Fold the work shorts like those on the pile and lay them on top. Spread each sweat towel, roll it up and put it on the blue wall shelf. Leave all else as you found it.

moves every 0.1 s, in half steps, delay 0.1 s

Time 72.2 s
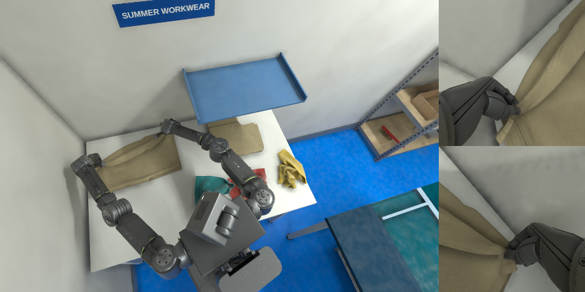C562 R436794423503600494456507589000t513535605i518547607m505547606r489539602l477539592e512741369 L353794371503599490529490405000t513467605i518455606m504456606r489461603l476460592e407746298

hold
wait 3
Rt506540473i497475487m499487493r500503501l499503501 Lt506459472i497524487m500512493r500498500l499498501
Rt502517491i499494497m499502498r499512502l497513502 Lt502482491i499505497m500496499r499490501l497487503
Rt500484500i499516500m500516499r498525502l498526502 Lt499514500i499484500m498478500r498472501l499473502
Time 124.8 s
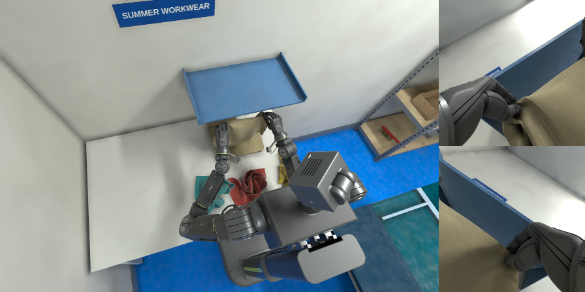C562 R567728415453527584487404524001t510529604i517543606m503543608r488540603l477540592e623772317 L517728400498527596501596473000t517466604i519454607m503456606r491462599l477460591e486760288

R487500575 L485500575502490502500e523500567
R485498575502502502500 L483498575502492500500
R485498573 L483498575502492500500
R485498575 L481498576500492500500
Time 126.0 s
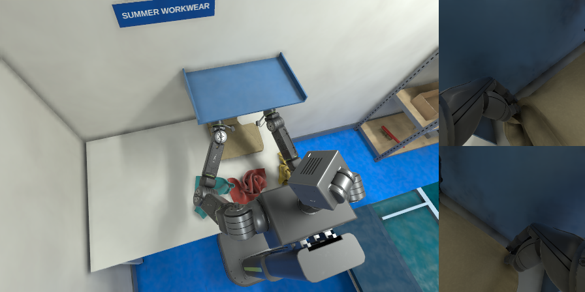C562 R557729454454526585488403523001t510529604i517543606m503543608r488540603l477540592e616760351 L508729439487526596503597474000t517466604i519453607m503456606r491462600l477460591e498754320

R496496528 L490496527
hold
hold
hold
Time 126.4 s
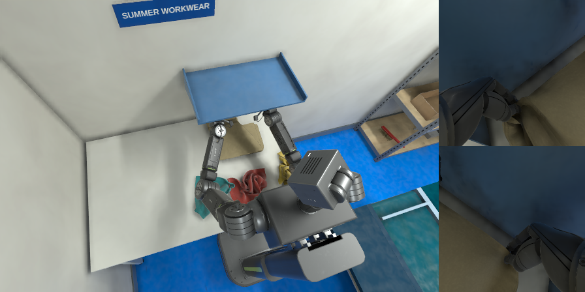C562 R556729459454526585488403523001t510529604i517543606m503543608r488540603l477540592e616758354 L506729444486526596504597474000t517466604i519453607m503456606r491462600l477460591e499752323

hold
hold
Li495532482
hold
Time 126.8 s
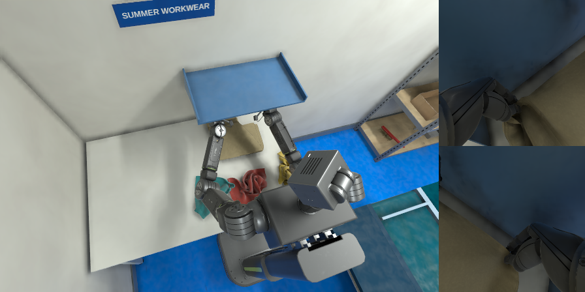C562 R556729459454526585488403523001t510529604i517543606m503543608r488540603l477540592e616758354 L506729444486526596504597474000t517466604i519453607m503456606r491462600l477460591e499752323

hold
hold
Lm502515491
hold
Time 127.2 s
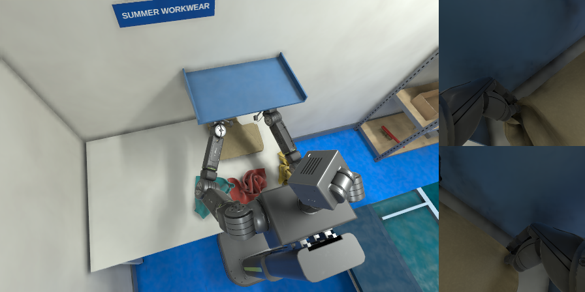C562 R556729459454526585488403523001t510529604i517543606m503543608r488540603l477540592e616758354 L506729444486526596504597474000t517465604i519453607m503457606r491462599l477460591e499752323

hold
hold
hold
hold
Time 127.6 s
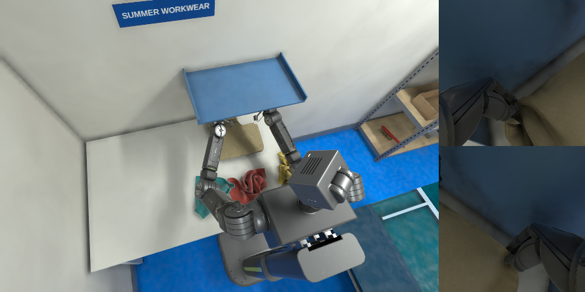C562 R556729459454526585488403523001t510529604i517543606m503543608r488540603l477540592e616758354 L506729444486526596504597474000t517465604i519453607m503457606r491462599l477460591e499752323

hold
hold
hold
hold
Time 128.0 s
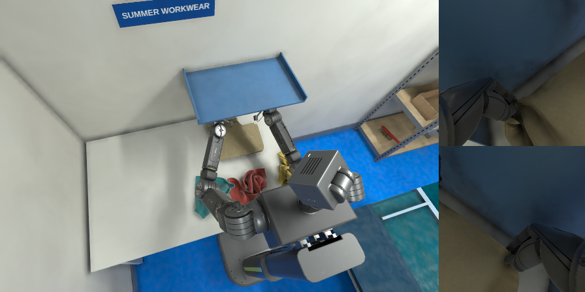C562 R556729459454526585488403523001t510529604i517543606m503543608r488540603l477540592e616758354 L506729444486526596504597474000t517465604i519453607m503457606r491462599l477460591e499752323

hold
hold
hold
R502504498498500498500 L500506496498498500500
